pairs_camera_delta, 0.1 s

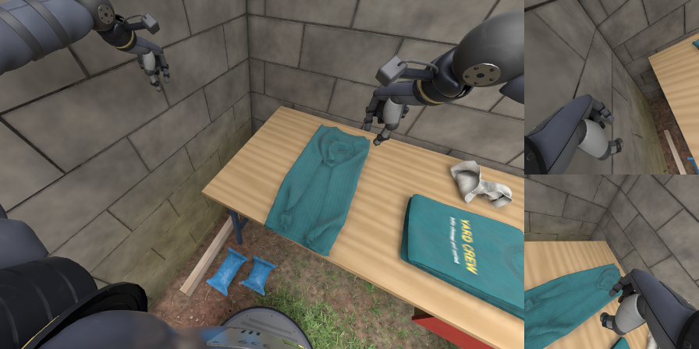R 245 -93 442, 1 64 77, -6 -77 64, 20, tips 15 22 124, 15 72 126, 7 44 74, -10 40 66, -21 39 60. L -301 -278 605, 0 64 77, -15 76 -63, 21, tips 15 -22 124, 15 -72 126, 6 -43 74, -10 -40 66, -21 -39 59. Base. Head 15 50. Camera 1452, 0 -64 -77

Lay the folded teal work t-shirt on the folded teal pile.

R: position x=+2 y=+0 z=+0 rotation rx=+0.0 ry=-0.1 rz=+0.1 grip=-1 thumb thumb_x=+0 thumb_y=+0 thumb_z=+0 index index_x=+0 index_y=+0 index_z=+0 middle middle_x=+0 middle_y=+0 middle_z=+0 ring ring_x=+0 ring_y=+0 ring_z=-1 little little_x=+0 little_y=+0 little_z=+0 | L: position x=+2 y=+0 z=+1 rotation rx=-0.1 ry=-0.1 rz=+0.1 grip=-1 thumb thumb_x=+0 thumb_y=+0 thumb_z=+0 index index_x=+0 index_y=+1 index_z=-1 middle middle_x=+0 middle_y=+0 middle_z=+0 ring ring_x=+0 ring_y=+0 ring_z=+0 little little_x=+1 little_y=+0 little_z=-1 | base forward=-4 left=+0 turn_left=+1.8
